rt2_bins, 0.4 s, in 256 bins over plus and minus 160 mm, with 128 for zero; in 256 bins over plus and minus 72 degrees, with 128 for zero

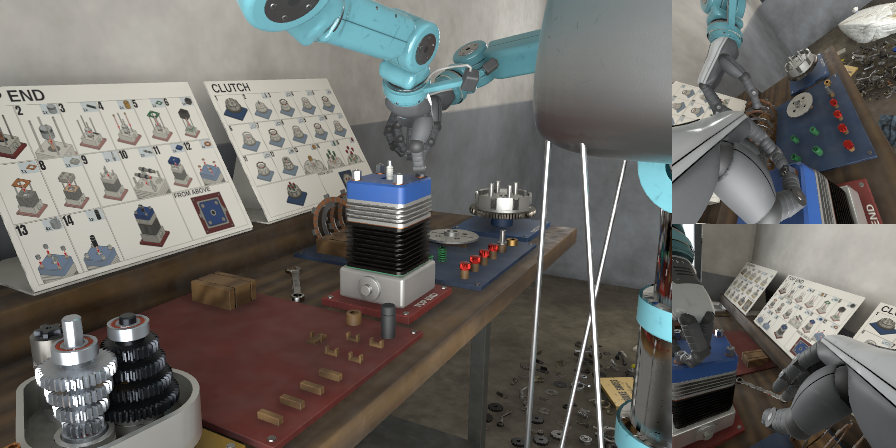R 515 -29 211, -32 39 -86, 52 84 19, 21, tips 15 29 125, 21 65 125, 4 65 125. L 396 66 186, 1 -1 -100, -72 70 -1, 2, tips 21 -34 107, 18 -58 109, 7 -45 63. Base. Camera -312 704 340, 80 -55 -23, -57 -82 -1

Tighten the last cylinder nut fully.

0 128 128 128 128 128 128 200 128 128 128 128 128 128 128 128 128 128 128 128 128 128 128 222 127 134 129 127 121 127 128 128 130 128 128 128
